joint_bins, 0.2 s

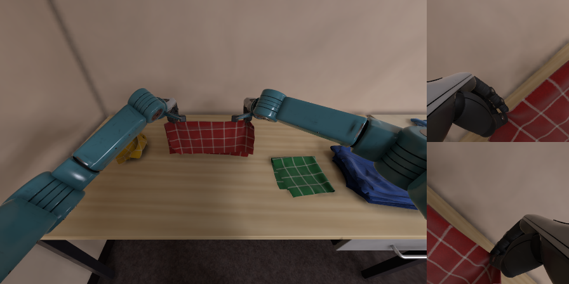R joints 92 27 -85 81 33 -60 67, 708 -130 999, 35 1 -94, 94 0 35, 0, tips 14 45 122, 17 57 125, 4 54 123. L joints 68 21 -45 82 18 -69 41, 709 154 998, 34 0 -94, -94 0 -34, 0, tips 15 -43 122, 23 -55 125, 4 -54 123. Torso joints 277. Base. Head 0 40. Camera 165 0 1342, 77 0 -64, 0 -100 0

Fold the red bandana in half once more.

121 128 126 128 120 132 134 0 128 128 128 128 128 128 128 128 128 122 131 122 129 125 136 135 0 128 128 128 128 128 128 128 128 128 127 128 128 128 128 128
